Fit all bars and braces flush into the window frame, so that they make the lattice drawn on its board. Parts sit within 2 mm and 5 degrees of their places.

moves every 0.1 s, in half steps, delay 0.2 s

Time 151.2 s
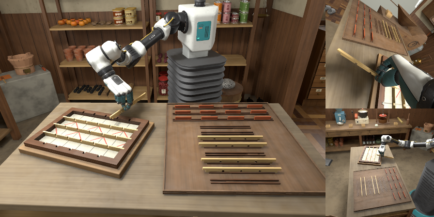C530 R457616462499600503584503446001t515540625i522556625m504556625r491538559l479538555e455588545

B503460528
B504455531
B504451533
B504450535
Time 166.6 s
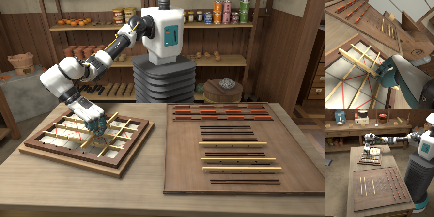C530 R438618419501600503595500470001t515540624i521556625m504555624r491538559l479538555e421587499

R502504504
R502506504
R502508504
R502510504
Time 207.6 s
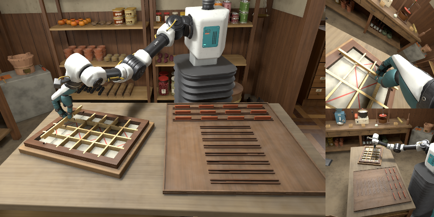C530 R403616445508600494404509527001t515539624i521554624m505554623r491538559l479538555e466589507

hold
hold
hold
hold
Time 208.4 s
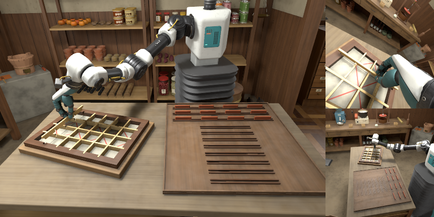C530 R403616445508600494404509527001t515539624i521554624m505554623r491538559l479538555e466589507

R502504504
R504506504502504502500
R504506504502504502500
R504506504
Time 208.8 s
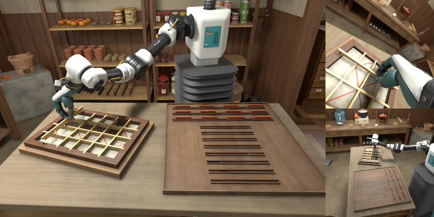C530 R403617445508600495405509529001t515539624i521554624m505554623r491538559l479538555e467588506

R502506504
R502506504
R502508504
R504508502
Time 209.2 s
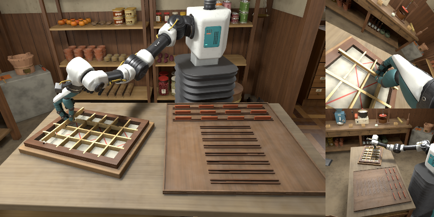C530 R403619446507600496405508531001t515539624i521554624m505554623r491538559l479538555e468589506

R504508502
R504508502
R502508504
R502508504
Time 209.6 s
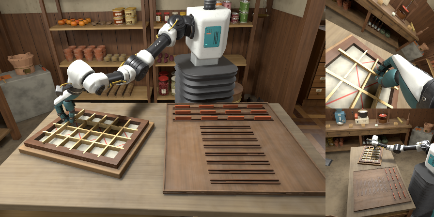C530 R403621446507600496405508531001t515539624i521554624m505554623r491538559l479538555e468589506

R502508504
R502504504
R502502504
hold
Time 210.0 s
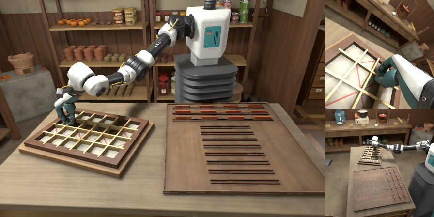C530 R403624446507600496405508531001t515539624i521554624m505554623r491538559l479538555e468590506

hold
Rt500493500i500504500m500505500
Rt501493499i499504500
Rt502493499i499504500m501505500
Rt500493500i499504500m501505500
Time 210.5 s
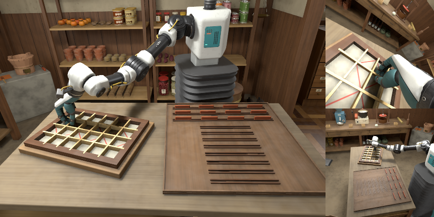C530 R403624446507600496405508531004t515536624i521556624m505556623r491538559l479538555e468590506

Rt499497500i500505500m500504501
Rt499500501i501504501m498503502
Rt499502501i501502501m498501502
hold
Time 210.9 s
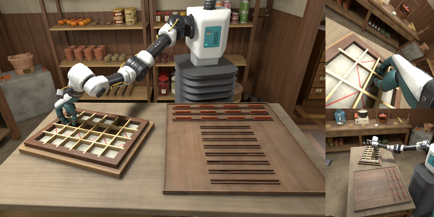C530 R403624446507600496405508531017t516530624i520561624m506562623r491538559l479538555e468591506

hold
hold
R504476502
R506460500500498500500
R519448489500488502500
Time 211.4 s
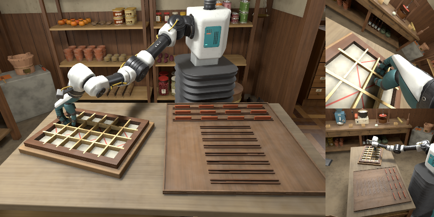C530 R403624446507600496405508531016t515531625i521563625m504562625r491538559l479538555e468591506

R535454474500478504500
R552468459500468504500
R561486451502462504500
R565496447502460504500
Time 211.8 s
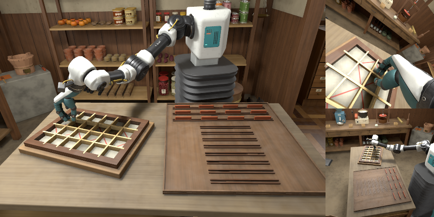C530 R405617443506600496403507524016t515532625i521563625m504562625r491538559l479538555e469589505

R565498447502460506500
R563498449500460504500
R563498449500460504500
R554496455500464504500
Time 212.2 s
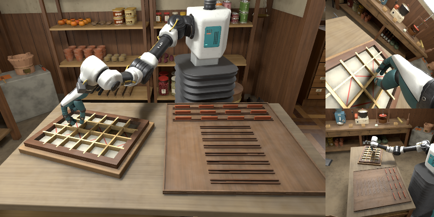C530 R417615433504600499400504499016t515532625i521563625m504562625r491538559l479538555e475593503

R548496460500468504500
R538496472500476502500
R527496479500482502500
R515496491
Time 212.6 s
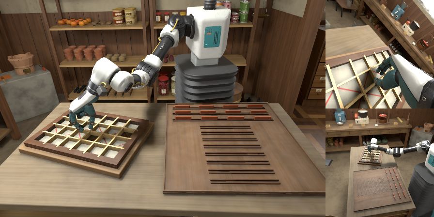C530 R427616424501600500403501475016t515531625i521563625m504562625r491538559l479538555e480595500

hold
hold
hold
hold
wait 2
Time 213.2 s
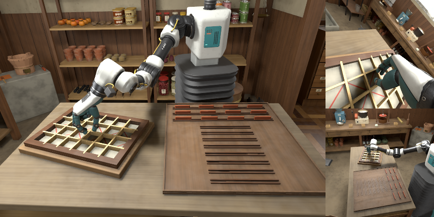C530 R431616421500600500406500467016t515531625i521563625m504562625r491538559l479538555e482596499

hold
B499500502
B496500508
B492499516
B487499526
B482498534
B478498543
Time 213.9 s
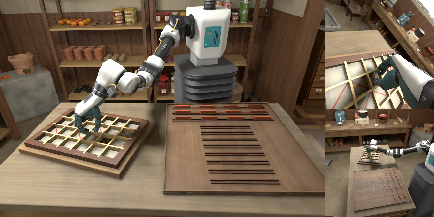C530 R434616419500600500406500465016t515532625i521563625m504562625r491538559l479538555e483596499

B475497550
B472497558
B468496565
B465496571
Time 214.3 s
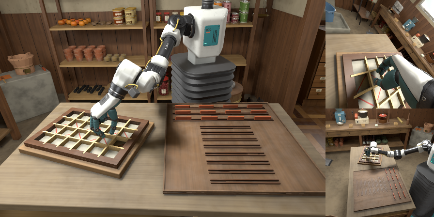C530 R451616414500600500411500454016t515532625i521563625m504562625r491538559l479538555e490596499

B463495574
B460495579
B459495583
B458494585
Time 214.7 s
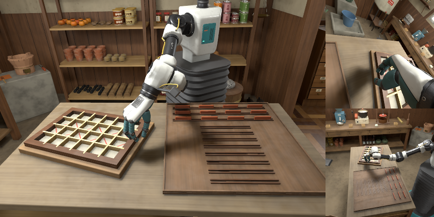C530 R481616408500600500422500438016t515532625i521563625m504562625r491538559l479538555e503596500

B457494586
B457494586
B457494587
B458494585
